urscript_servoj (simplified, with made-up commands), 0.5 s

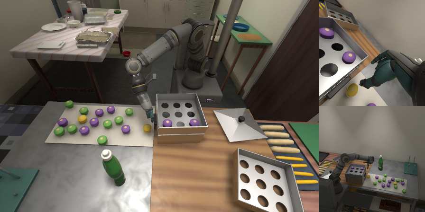R joints 35 28 -18 85 50 69 -82, 446 -263 1050, -5 18 -98, 96 27 0, 38, tips 13 5 104, 13 74 105, 5 37 62. Torso joints 580. Base. Camera 864 -237 1554, -69 2 -73, -2 100 4
servoj([0.6155, 0.4869, -0.3089, 1.4918, 0.8750, 1.2063, -1.4381])
rq_move(135)
set_thumb([0.013, 0.005, 0.104])
set_index([0.013, 0.074, 0.105])
set_middle([0.005, 0.037, 0.062])
set_torso([0.580])
set_base([0.000, 0.000, 0.0000])

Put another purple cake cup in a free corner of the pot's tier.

servoj([0.8149, 0.7844, -0.3250, 1.2270, 1.0442, 1.2543, -1.2212])
